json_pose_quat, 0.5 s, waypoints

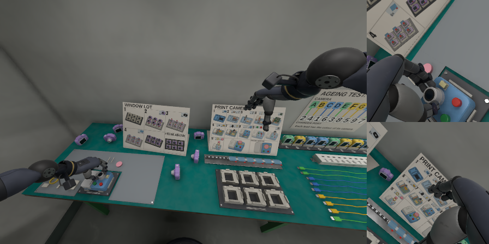R 450 -308 387, 0 0 -100, 100 0 0, 96, tips 15 -12 123, 21 106 124, 4 106 125, -13 107 122, -28 104 102. L 468 366 69, 0 1 -100, -81 59 0, 20, tips 16 -29 124, 24 -64 125, 6 -64 125, -10 -42 56, -22 -41 51. Base. Camera 134 -10 658, 76 -8 -65, -11 -99 0
{"right": {"position": [0.450, -0.308, 0.387], "rotation": [0.000, -0.707, -0.707, 0.000], "gripper": 0.096, "thumb": [0.015, -0.012, 0.123], "index": [0.021, 0.106, 0.124], "middle": [0.004, 0.106, 0.125], "ring": [-0.013, 0.107, 0.122], "little": [-0.028, 0.104, 0.102]}, "left": {"position": [0.468, 0.366, 0.069], "rotation": [0.003, -0.455, 0.890, 0.003], "gripper": 0.020, "thumb": [0.016, -0.029, 0.124], "index": [0.024, -0.064, 0.125], "middle": [0.006, -0.064, 0.125], "ring": [-0.010, -0.042, 0.056], "little": [-0.022, -0.041, 0.051]}, "base": [0.000, 0.000, 0.000]}

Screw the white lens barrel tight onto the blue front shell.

{"right": {"position": [0.451, -0.308, 0.387]}, "left": {"position": [0.470, 0.367, 0.067], "rotation": [0.001, -0.162, 0.987, 0.002], "gripper": 0.005, "thumb": [0.016, -0.049, 0.117], "index": [0.022, -0.055, 0.123], "middle": [0.006, -0.054, 0.121], "little": [-0.021, -0.040, 0.052]}}
